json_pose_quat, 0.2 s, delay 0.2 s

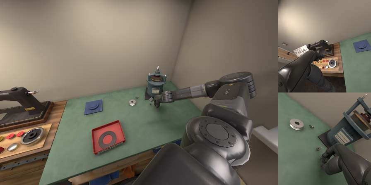R 341 -541 41, 0 0 -100, 83 -56 0, 6, tips 15 35 124, 24 56 126, 6 56 125, -10 40 59, -21 40 54. L 530 145 418, 0 0 -100, -100 0 0, 96, tips 15 12 123, 21 -106 124, 4 -106 125, -13 -107 122, -28 -104 102. Base. Head -44 40. Camera 58 -62 649, 54 -53 -65, -69 -72 1
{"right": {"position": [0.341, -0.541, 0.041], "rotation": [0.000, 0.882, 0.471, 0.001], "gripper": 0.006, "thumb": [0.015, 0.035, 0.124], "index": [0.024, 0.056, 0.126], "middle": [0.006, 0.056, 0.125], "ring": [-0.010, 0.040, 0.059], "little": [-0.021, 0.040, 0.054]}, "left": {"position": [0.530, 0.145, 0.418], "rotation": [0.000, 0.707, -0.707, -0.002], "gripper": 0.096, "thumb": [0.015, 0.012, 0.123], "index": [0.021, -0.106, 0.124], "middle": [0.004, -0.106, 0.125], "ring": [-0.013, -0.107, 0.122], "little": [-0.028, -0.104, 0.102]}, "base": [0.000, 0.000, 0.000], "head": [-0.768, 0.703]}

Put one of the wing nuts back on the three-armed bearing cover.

{"right": {"position": [0.322, -0.581, 0.127], "rotation": [0.001, 0.926, 0.376, 0.002], "gripper": 0.000, "thumb": [0.016, 0.045, 0.121], "index": [0.023, 0.050, 0.123], "middle": [0.006, 0.052, 0.123], "ring": [-0.010, 0.041, 0.057], "little": [-0.021, 0.041, 0.051]}, "left": {"position": [0.529, 0.146, 0.419]}}
